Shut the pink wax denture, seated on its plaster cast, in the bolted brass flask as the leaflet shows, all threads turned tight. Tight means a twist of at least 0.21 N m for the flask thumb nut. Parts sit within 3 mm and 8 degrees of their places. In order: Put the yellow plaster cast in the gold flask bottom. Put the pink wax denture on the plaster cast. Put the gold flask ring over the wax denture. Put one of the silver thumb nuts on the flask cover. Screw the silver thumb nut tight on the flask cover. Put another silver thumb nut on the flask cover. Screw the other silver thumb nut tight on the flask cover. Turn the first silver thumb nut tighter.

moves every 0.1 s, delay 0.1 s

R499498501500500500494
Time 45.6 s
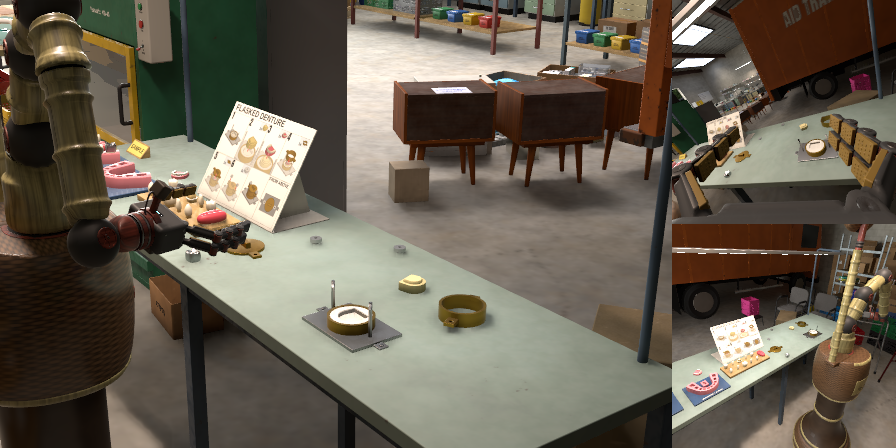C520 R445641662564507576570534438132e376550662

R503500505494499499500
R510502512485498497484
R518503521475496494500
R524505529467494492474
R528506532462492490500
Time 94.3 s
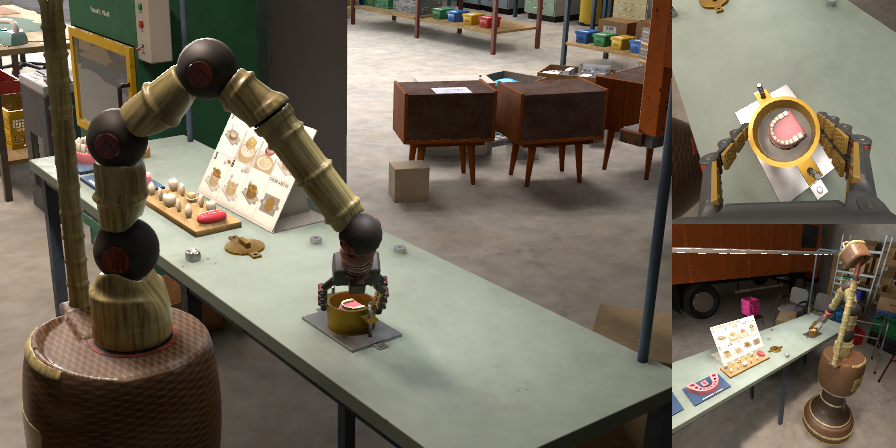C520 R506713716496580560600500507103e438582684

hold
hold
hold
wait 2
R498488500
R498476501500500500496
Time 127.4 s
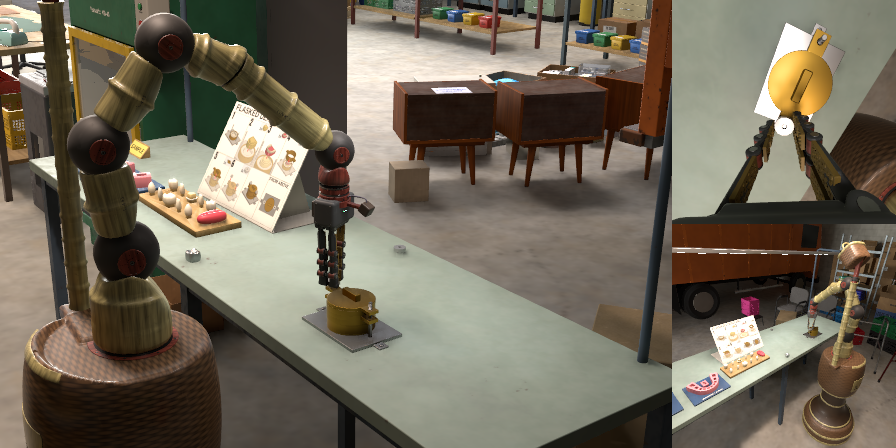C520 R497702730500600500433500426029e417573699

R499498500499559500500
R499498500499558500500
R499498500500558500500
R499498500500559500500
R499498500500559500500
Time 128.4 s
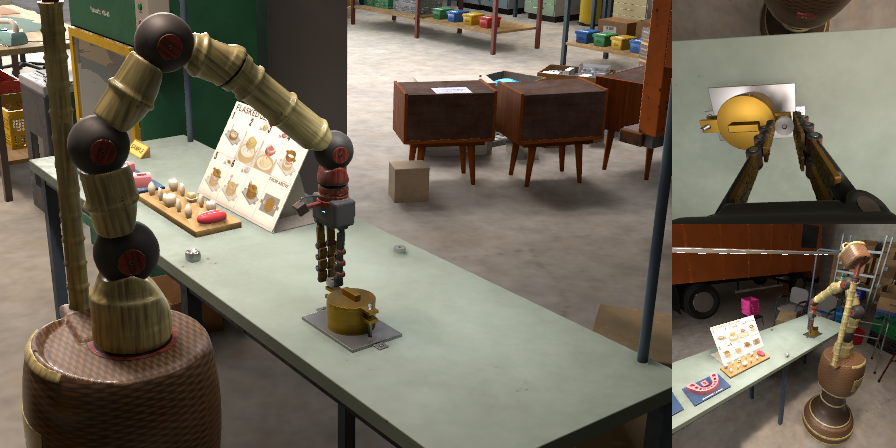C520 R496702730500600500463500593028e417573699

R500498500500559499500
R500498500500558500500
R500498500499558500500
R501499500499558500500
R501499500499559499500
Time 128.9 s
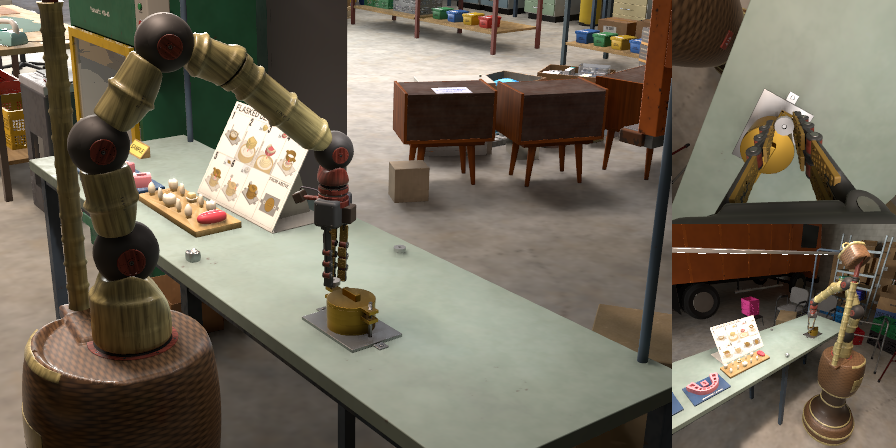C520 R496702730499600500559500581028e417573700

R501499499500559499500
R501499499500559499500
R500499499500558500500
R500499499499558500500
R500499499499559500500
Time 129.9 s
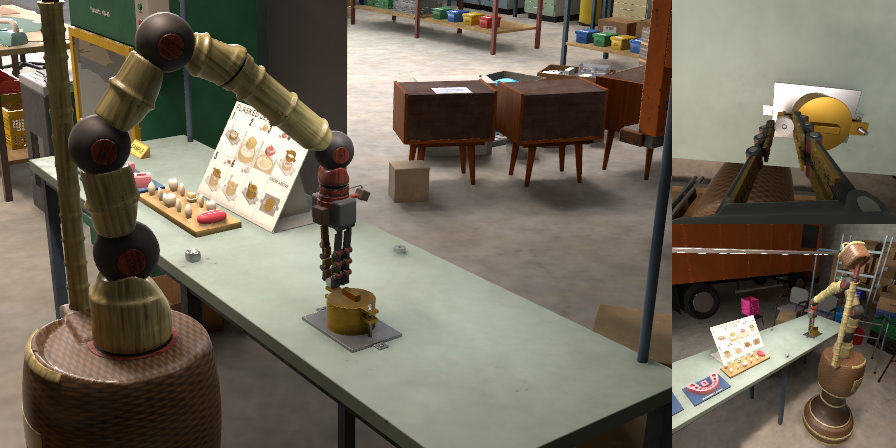C520 R497702730500600500561500421028e418573699

hold
R499499499
hold
hold
hold
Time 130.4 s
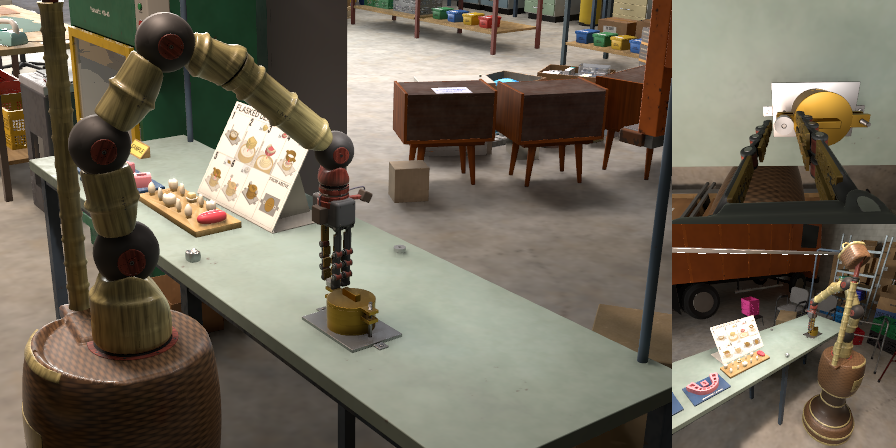C520 R497702730500600500558500419039e418573700

Re497506499
hold
hold
hold
hold
hold
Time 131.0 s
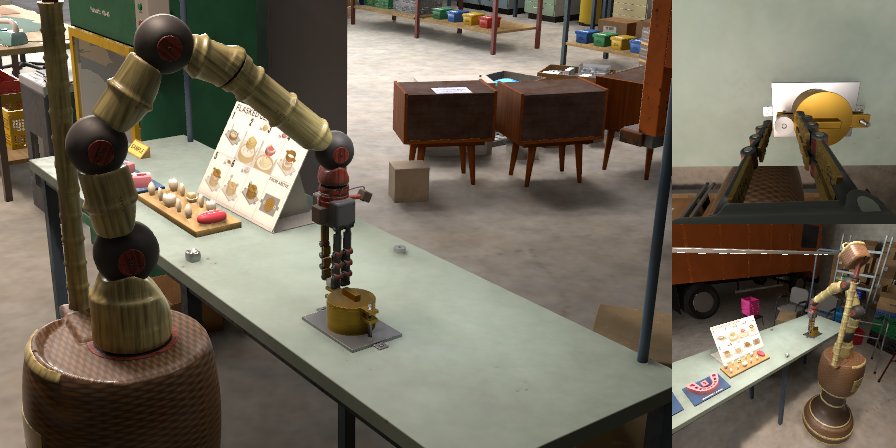C520 R497702730500600500558500419039e417574699

hold
R499499500
hold
hold
hold
R500499499500478500500
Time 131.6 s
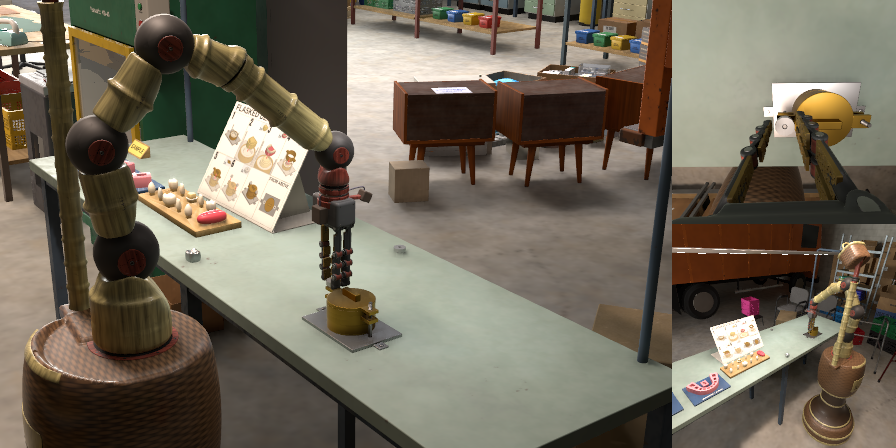C520 R497703730500600500558500419039e417574699

R499499499500455500500
R499499499500442500500
R499498499501441500500
R499498499501441500500
R499498499501441500500
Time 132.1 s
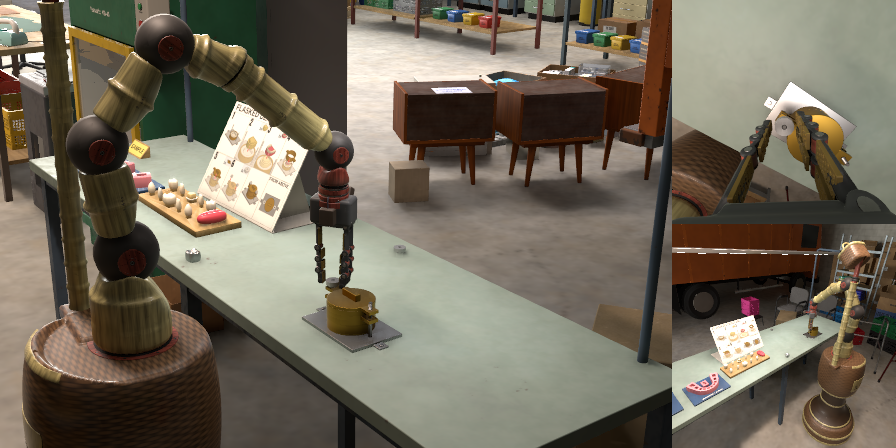C520 R496703730500600500597500475039e417574700

R499499499500441500500
R500499499500441500500
R499499498500441500500
R499498498501441500500
R499498498501441500500
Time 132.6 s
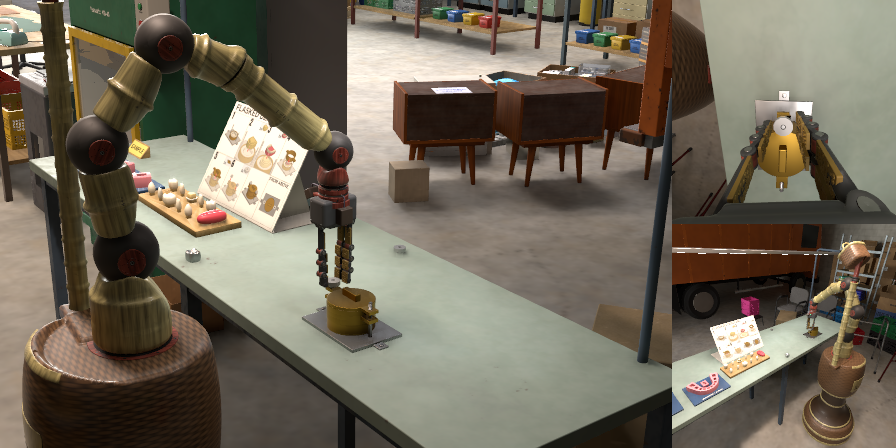C520 R496703730500600500565500576039e417573699

R500498499500441500500
R500499499500441500500
R499499499500441500500
R499499499500441500500
R499498499500441500500
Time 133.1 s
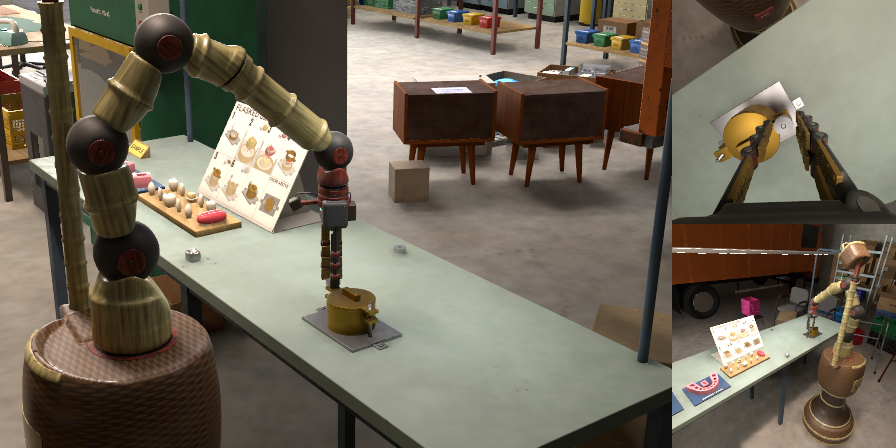C520 R496703730500600500479500598039e417573699

R500498499500441500500
R500499499500441500500
R500499499500441500500
R500499499500441500500
R500498499500441500500
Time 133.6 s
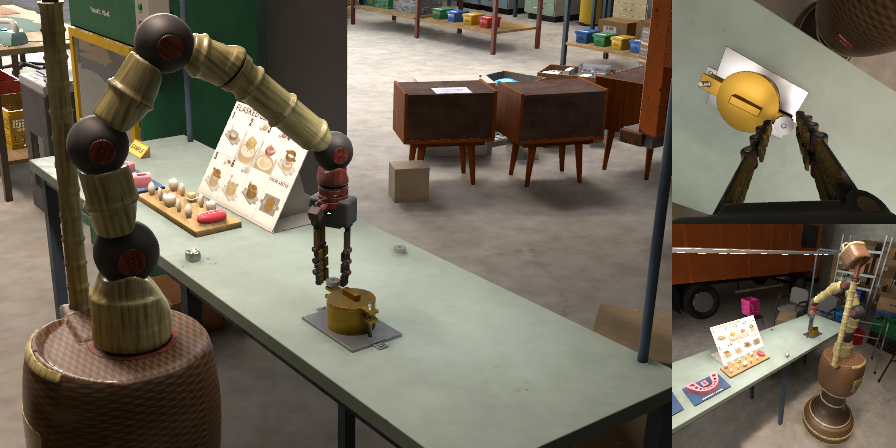C520 R497703730500600500403500523039e417573699

R499498499500441500500
R499498499500441501500
R499499499501441501500
R500499499501441500500
R500499499501441500500
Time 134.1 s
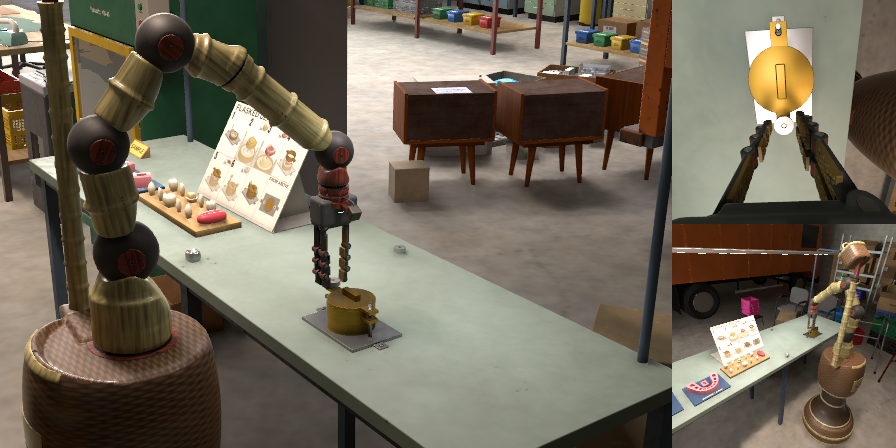C520 R496703730500600500422500437039e418573700

R499498499500441500500
R499498499500445500480
R499498500500461500500
R500498499501480500500
R500499499501496500500
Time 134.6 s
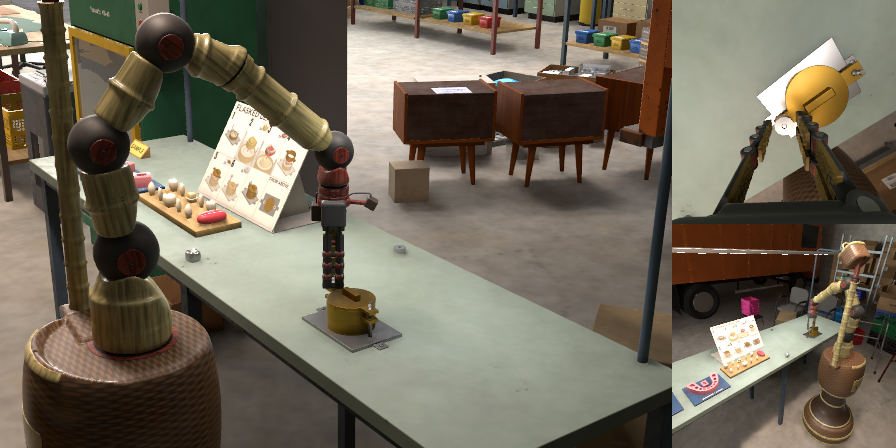C520 R496703730500600500507500400038e417573700

R500499499500507500500
R499499499500527500500
R499499499500545500500
R499499499500556499500
R499499499499558500500
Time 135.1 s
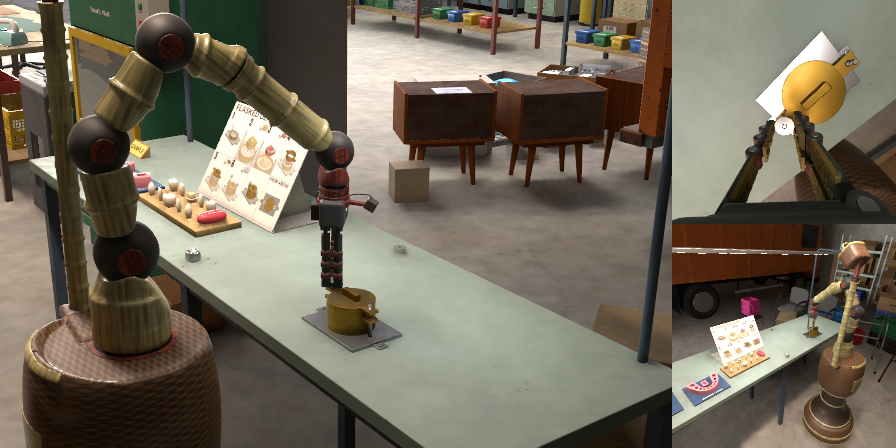C520 R497703730500600500467500406029e417573699

R499499499500559500500
R499499499500559500500
R499499499500559500500
R499499499500558500500
R499499500500558500500
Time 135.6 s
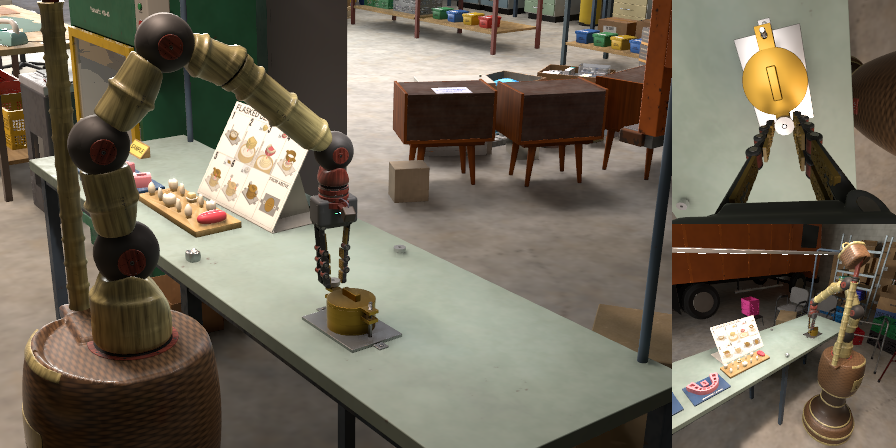C520 R497703730500600500402500478029e417573699

R498499500500559500500
R498499500500559500500
R499499500500559500500
R499499500500558500500
R499499500500558500500
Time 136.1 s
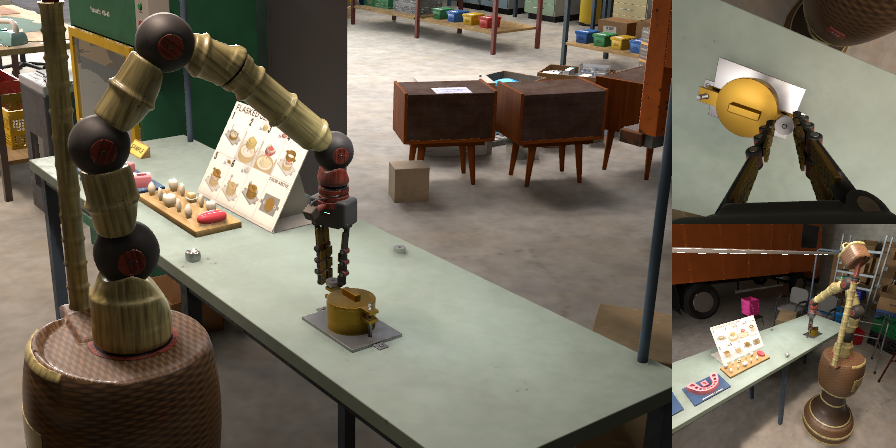C520 R497703730500600500430500571029e417573699

R499499501500559500500
R499499501500559500500
R499499501500559500500
R499499501499558500500
R499499501499558500500
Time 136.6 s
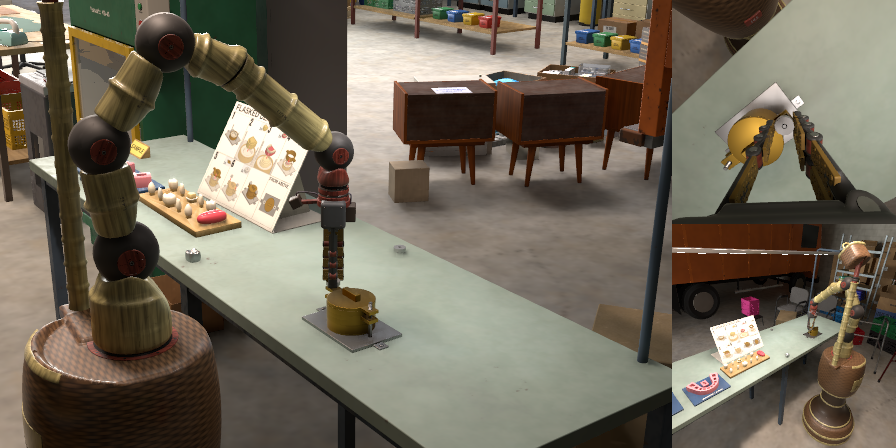C520 R496703730500600501523500597029e418573700

R500499501499558500500
R500499501500559499500
R500499501500559499500
R500499501500559499500
R500499500500559500500
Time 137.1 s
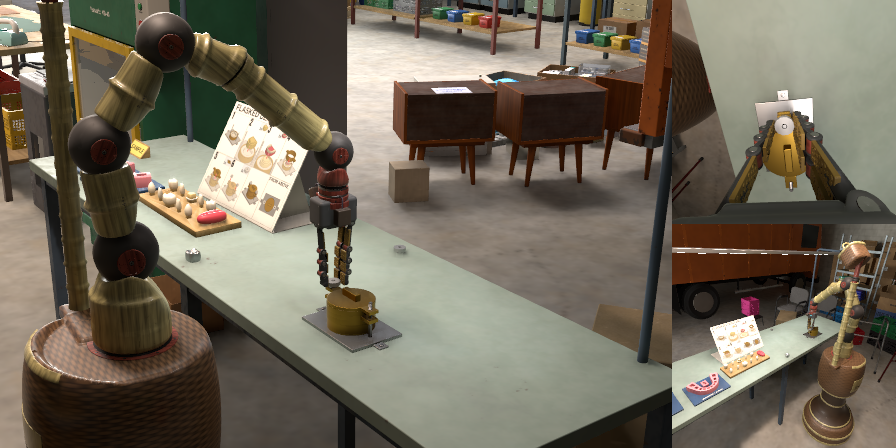C520 R496703730500600500591500542029e418573700

R500499500500558499500
R500499500500558499500
R500499500500559500500
R500499500500556500510
R500499500500539499500
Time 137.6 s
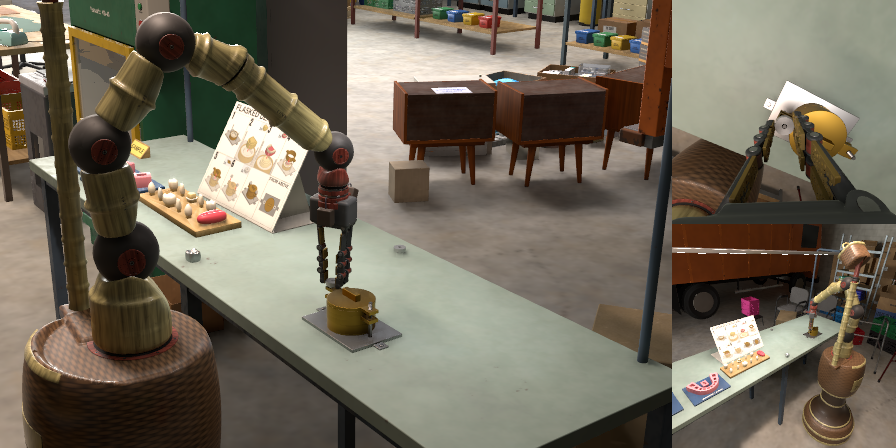C520 R496703730500600500578500437029e418573700

R500499499500520499500
R500499499500507500500
hold
R499498499500500500500
R499498499
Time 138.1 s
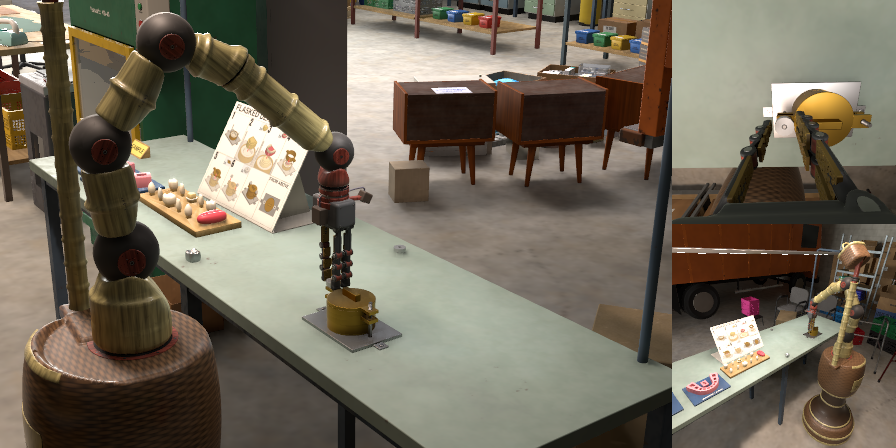C520 R497703730500600500558500418039e418573700

hold
hold
hold
R500499499500477500500
R499499499500455500500
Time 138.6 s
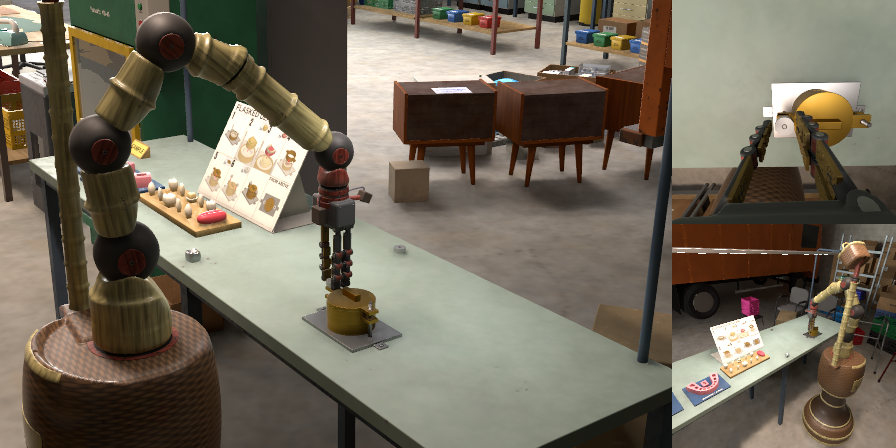C520 R497703730500600500565500424039e418573700

R499498499500442500500
R499498499501441500500
R499498499501441500500
R499499499500441500500
R499499499500441500500
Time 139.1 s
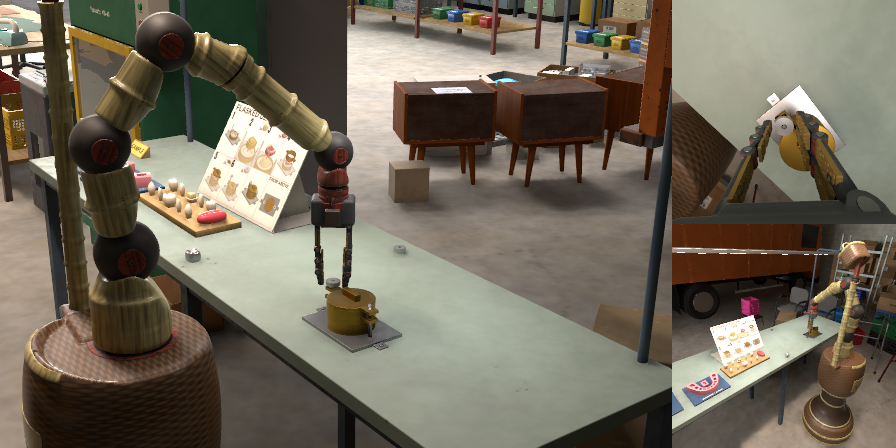C520 R496703730500600500599500515039e417573700

R499499499500441500500
R499498499500441501500
R500498499500441500500
R500499499501441500500
R499499499501441500500
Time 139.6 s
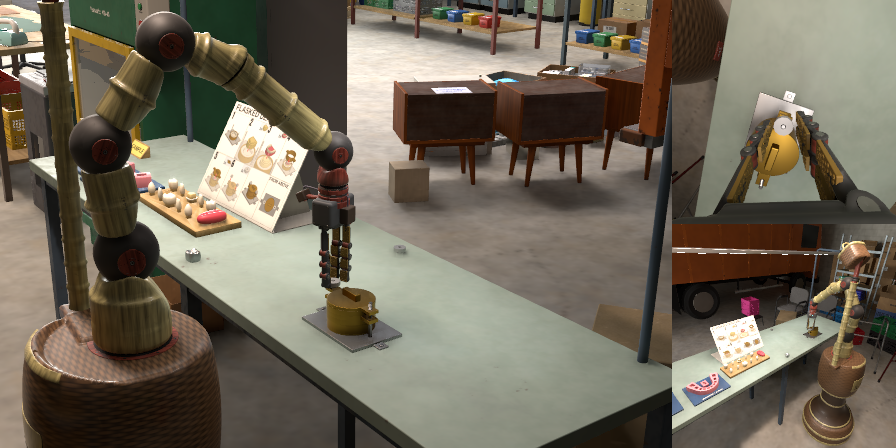C520 R497703730500600500539500592039e418573700

R499499498500441500500
R500498499500441500500
R500499499500441500500
R500498499500441500500
R499499498500441500500
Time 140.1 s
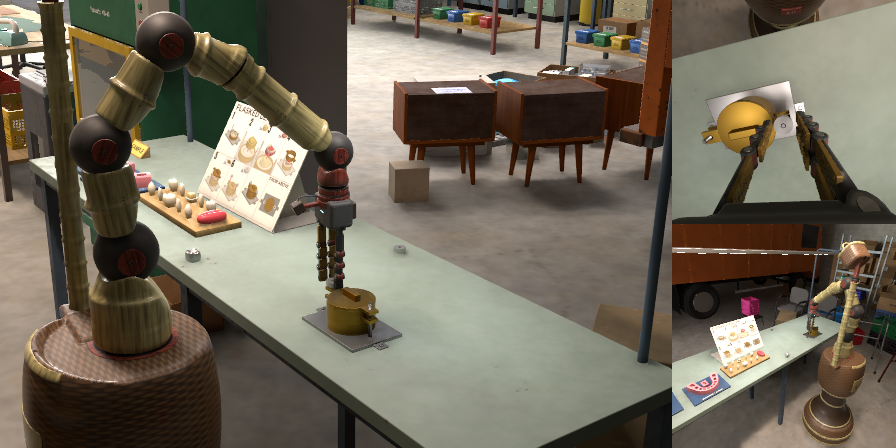C520 R497703730500600500450500587039e418573700

R499498499500441500500
R499499499500441500500
R500499499500441500500
R500499499500441501500
R500498499500441501500
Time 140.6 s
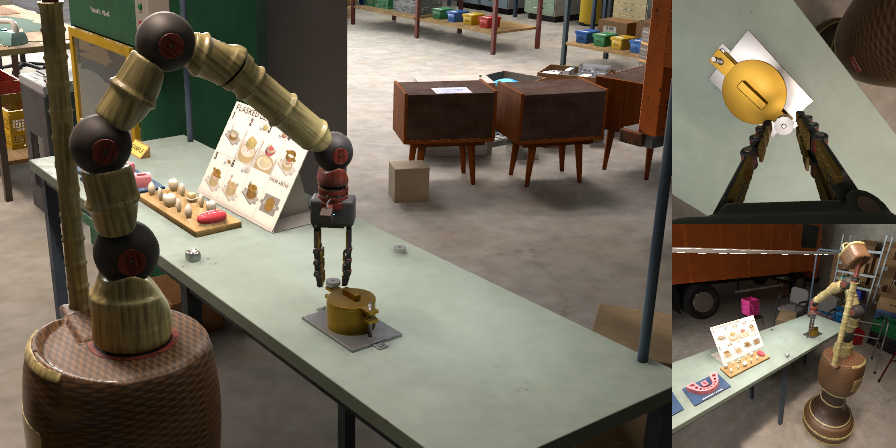C520 R497703730500600500400500503039e418573700

R499498499501441500500
R499499499501441500500
R499499499501441500500
R500499499500441500500
R500498499500441500500
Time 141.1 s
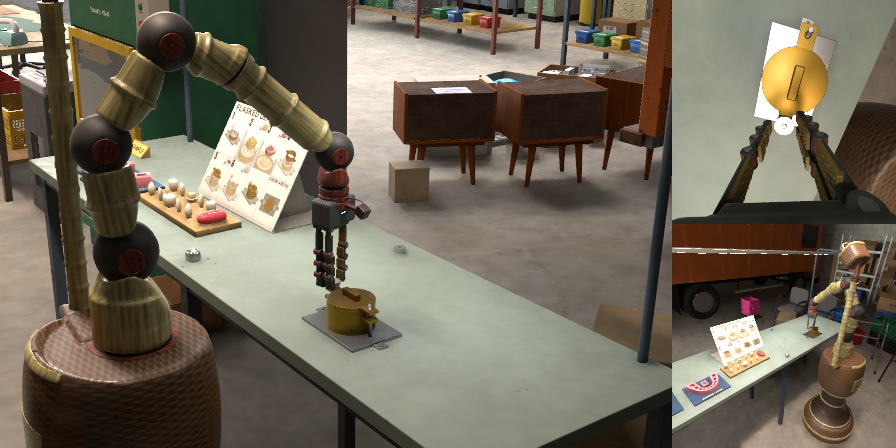C520 R497703730500600500445500416039e418573700

R499498499500445500480
R499498500501461500500
R499499499501480500500
R499499499500496500500
R499499499500507500500
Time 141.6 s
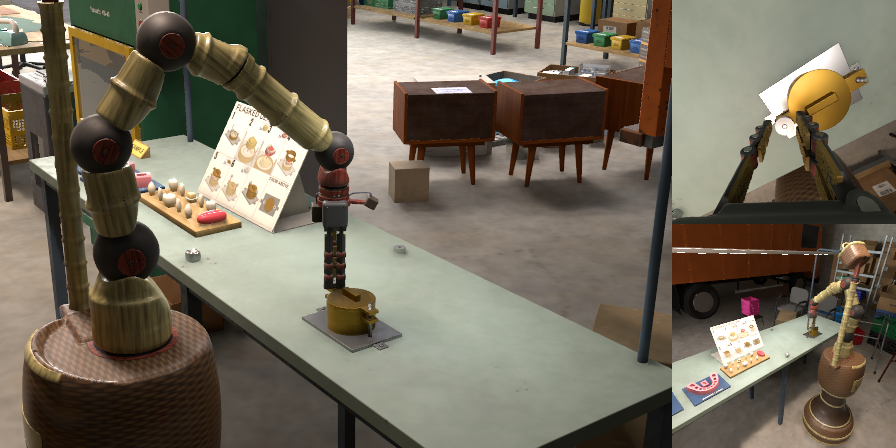C520 R497703730500600500508500400038e418573700

R499499499500527500500
R500499499500546500500
R500499499500557500500
R500499499499559500500
R499499499499559500500
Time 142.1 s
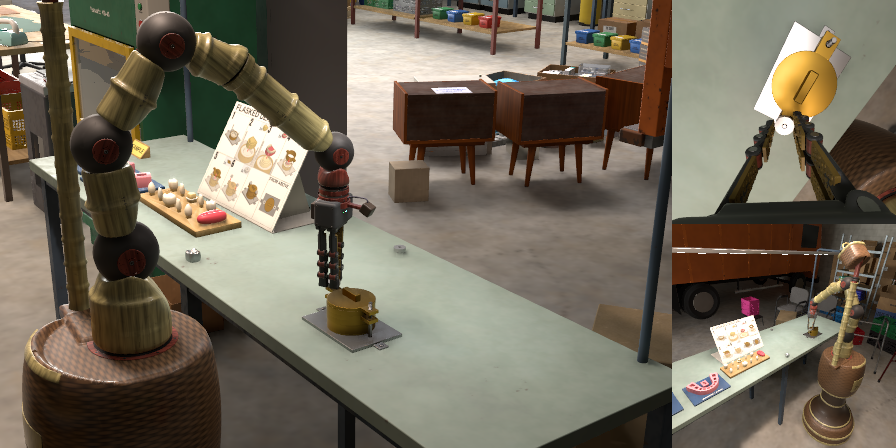C520 R497703730500600500439500420029e418573700

R499499499499559500500
R499498499500559500500
R499498499500559500500
R499498499500559500500
R498498499500559500500
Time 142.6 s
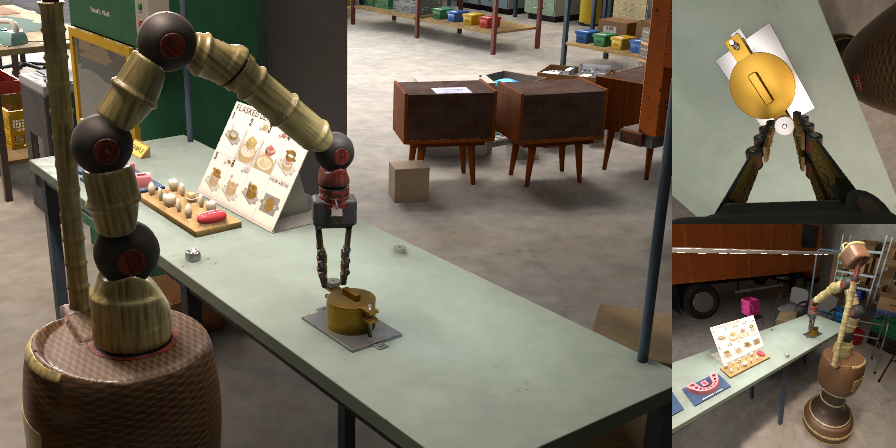C520 R497703730500600500400500510029e418573700

R498498499499559500500
R498498500499559500500
R498498500499559500500
R498498500500559499500
R498498500500559499500
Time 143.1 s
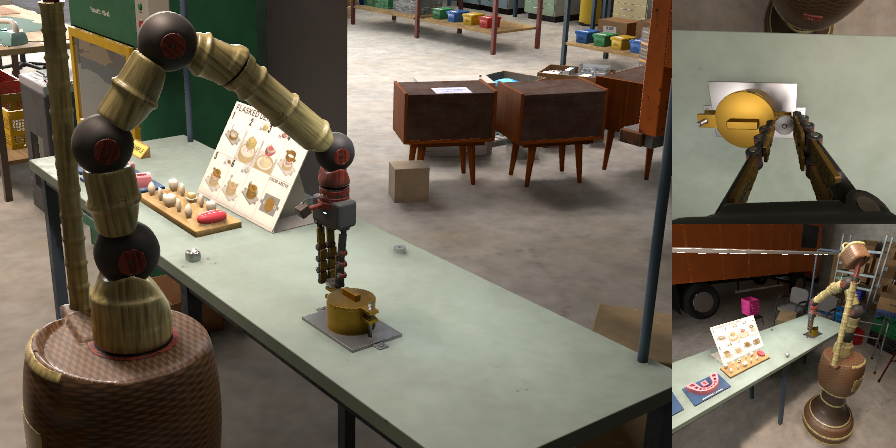C520 R497703730500600500456500590029e418572700

R498498501499559500500
R499498501499559500500
R499498501500559500500
R499498501500559500500
R499498501500559500500
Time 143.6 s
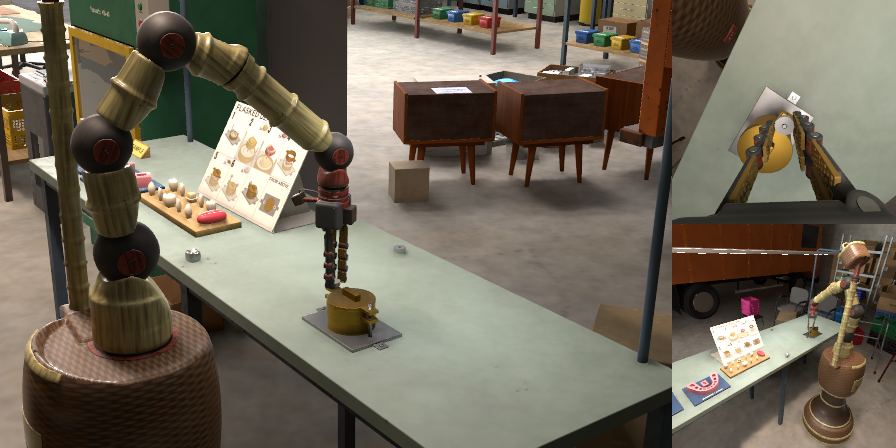C520 R496703730500600500553500585029e418572700

R499498501500559500500
R500498501500560500500
R500498501500560500500
R500498501499559500500
R500498501499559500500
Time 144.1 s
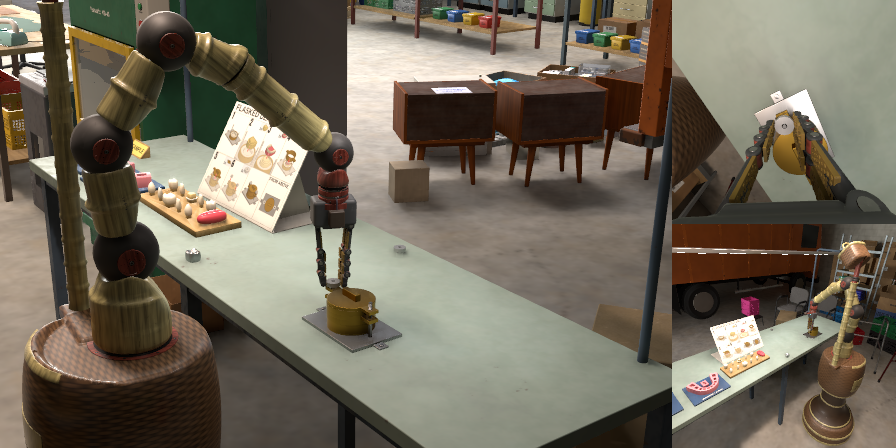C520 R496703730500600500600500498029e418572700

R500498501500559499500
R500498500500559499500
R500498500500555499500
R500498500500536499500
R500498500500516499500
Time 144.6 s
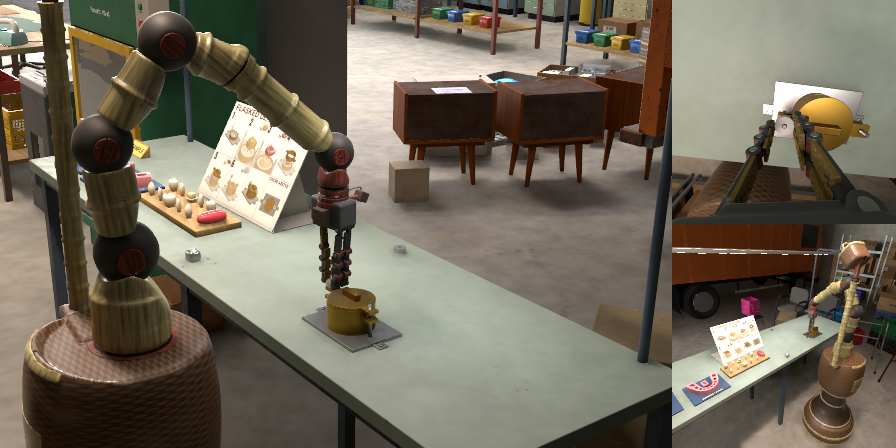C520 R496703730499600500560501420029e418572700

Re497510499
Re497510500
hold
hold
hold
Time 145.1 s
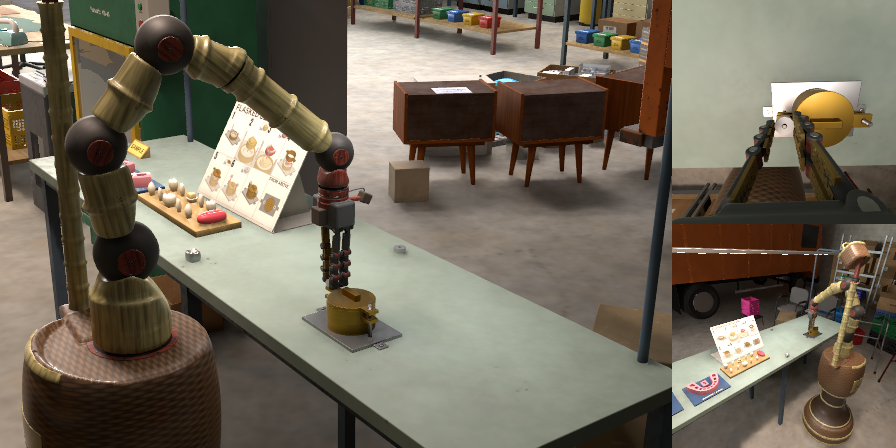C520 R496703730500600500558500418029e417574699

R500498500500499499510
hold
hold
hold
hold
R499499499500500500500
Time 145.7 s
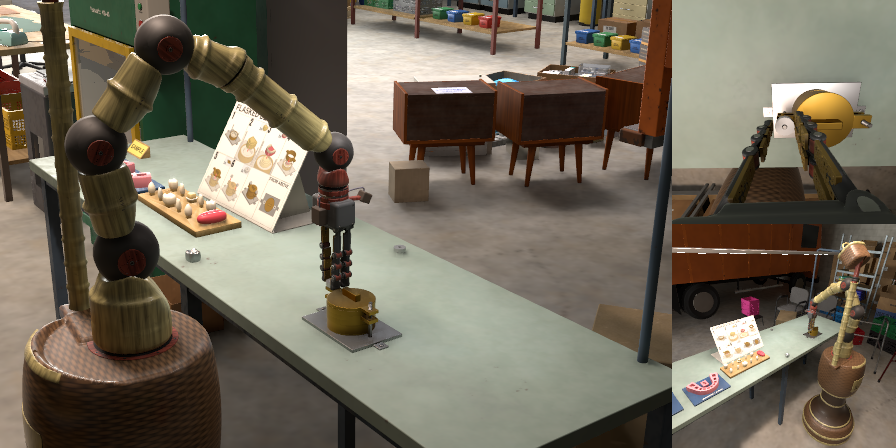C520 R497703730500600500558500419039e417574699

hold
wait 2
R501488501500497499500
R503478505501492497503
R508474515502481494500
R511480524502470491504
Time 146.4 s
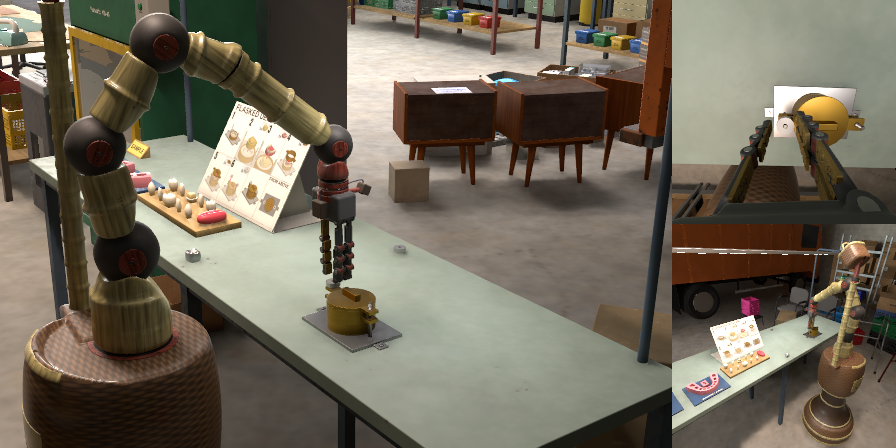C520 R498697733504600502567498426040e413573698

R515488531502463488500
R516492533502461486500
R516494533501461485500
R515494532499461484503
R515495532498461484500
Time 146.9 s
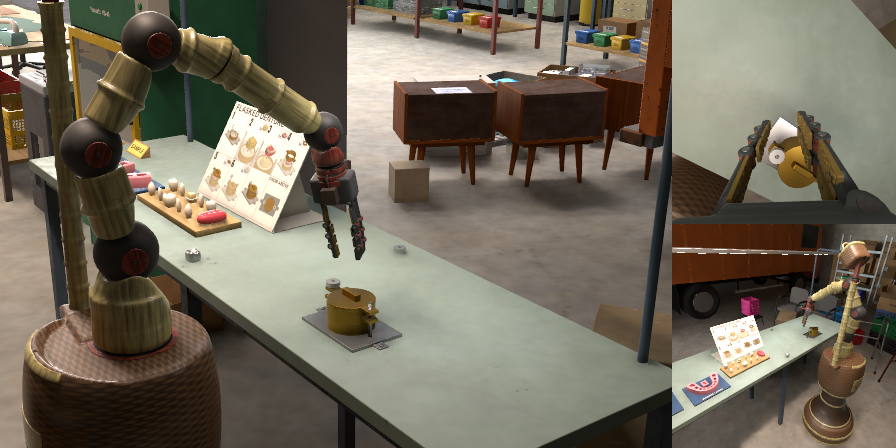C520 R506693750523597511596479482046e411573699

R515495533497462483500
R517494534497462482500
R516494533495463482504
R516495533493463482500
R516496534491463483500
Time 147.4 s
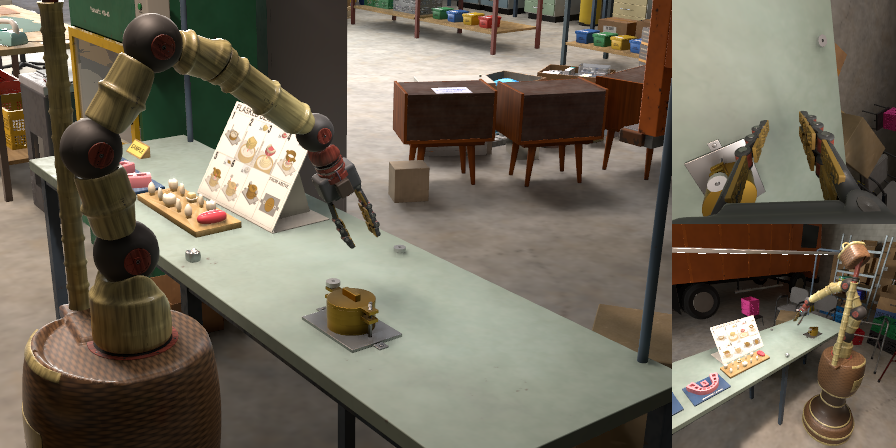C520 R513691765538590523581456539050e411574701

R517497536489463485500
R517498536487463487500
R517499536485463490500
R516500535483463492500
R516501535482463495500
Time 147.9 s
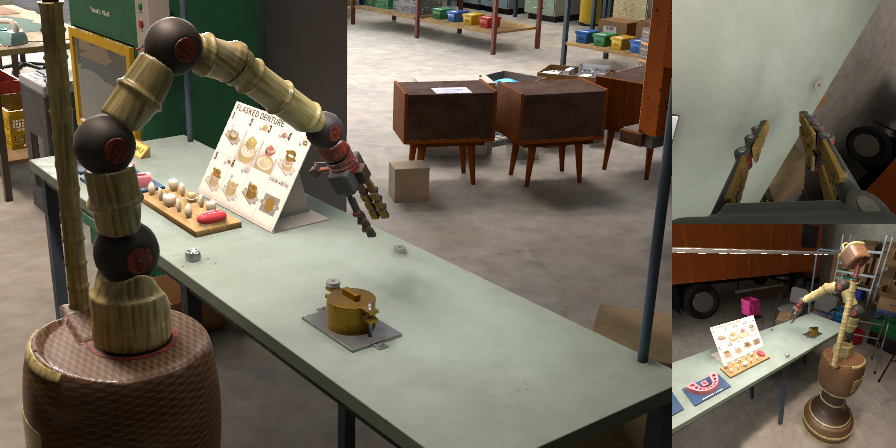C520 R522690786540587529523460589050e422577712

R515503534481463498500
R516503534481463500500
R516504533482463502500
R515504533483463503500
R515503533484462504500
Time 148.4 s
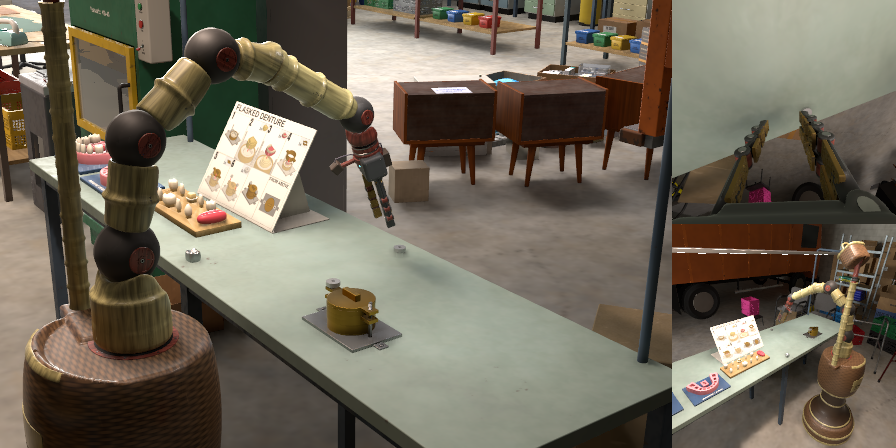C520 R530693803523595519462491592050e439586728

R514503533485462505500
R515504533486462506500
R515506531488464507500
R514508529490465507500
R510518523493472506500
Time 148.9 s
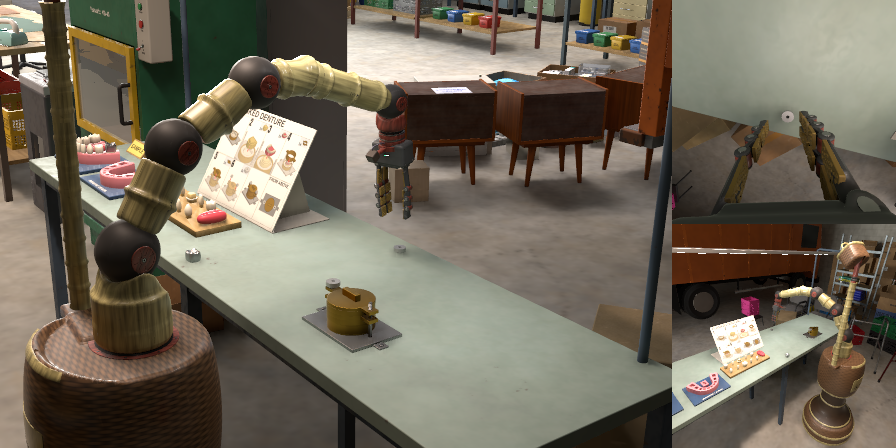C520 R537695819506600506417502556050e454601744

R506531516495480504500
R503535507498489502500
R501527502
R500515498
R499507497500500500500
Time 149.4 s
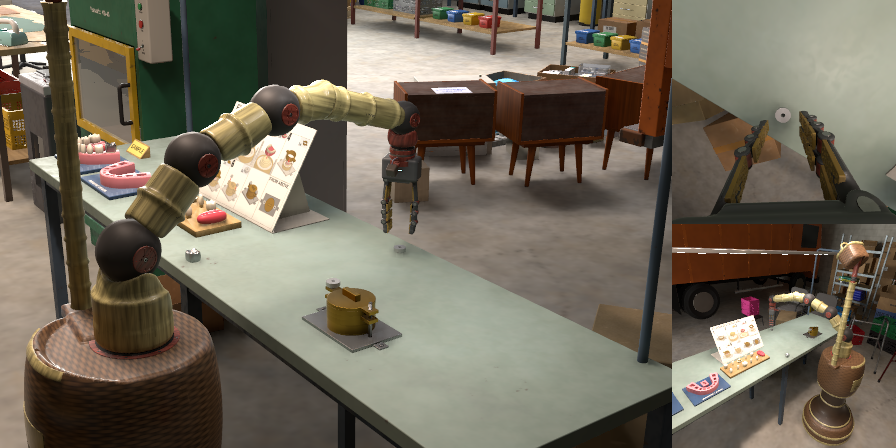C520 R539710825500600500406500534050e463619755

Re504515503
R500500499
hold
hold
hold
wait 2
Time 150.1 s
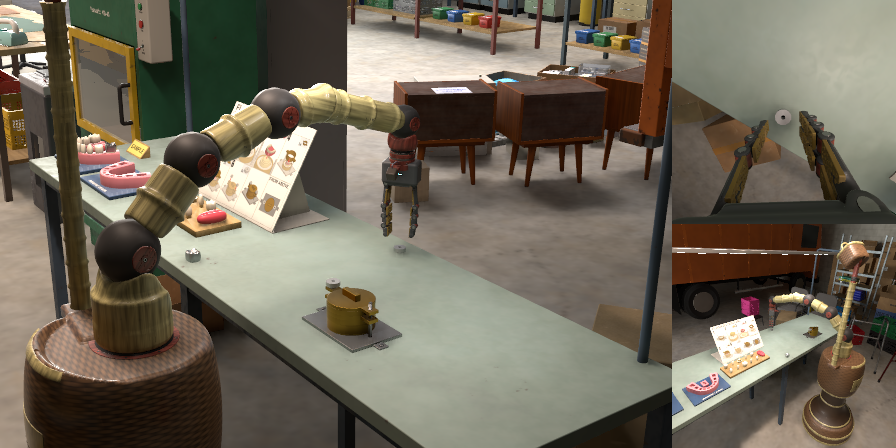C520 R539711825500600500406500533050e464620755

R499498498
R499497498
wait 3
R499507498
R499516497501501499500
R499523496
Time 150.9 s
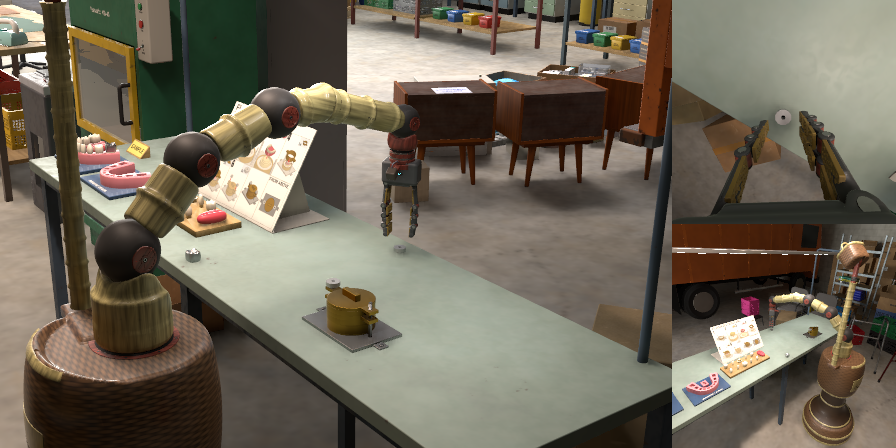C520 R539711825500600500406500533050e464620755

R500520497501501500469
R500514497
R500506498
R499500499
hold
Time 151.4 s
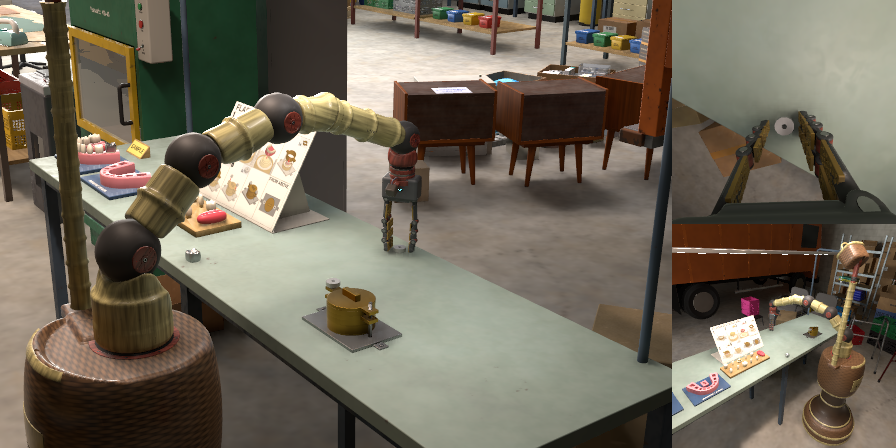C520 R540720825500600500406500535041e465623755

R499499499
hold
hold
hold
R499487498
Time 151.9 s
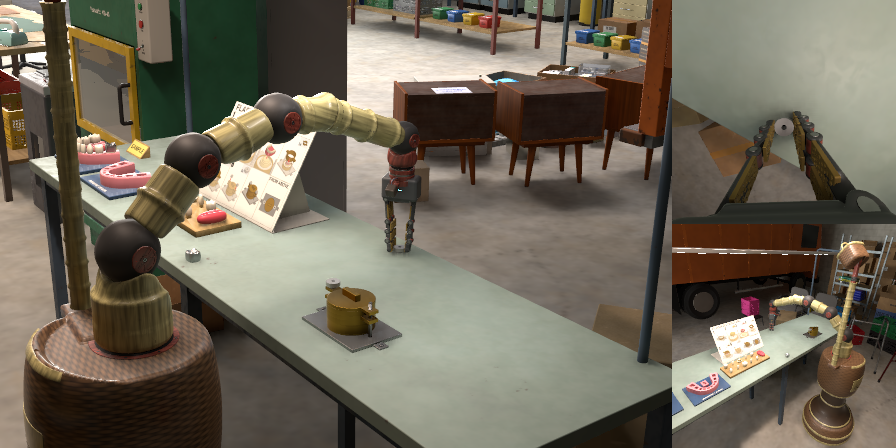C520 R539721825500600501406500535029e465623756

R499474498
R500458498
R499452497
R497450490500496500500
R495453481500491500500
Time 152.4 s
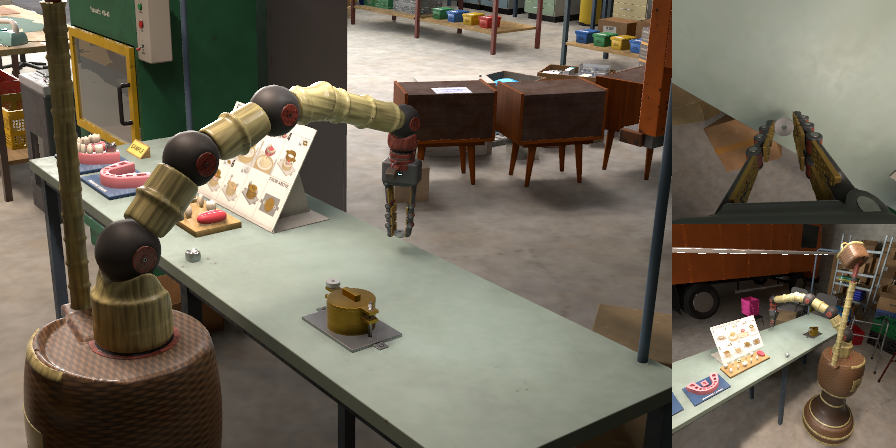C520 R539705824500600501406500534028e462615753

R491465464500484500500
R489477451500478500500
R486488442500474500500
R486492440499473500500
R486496440499473501500
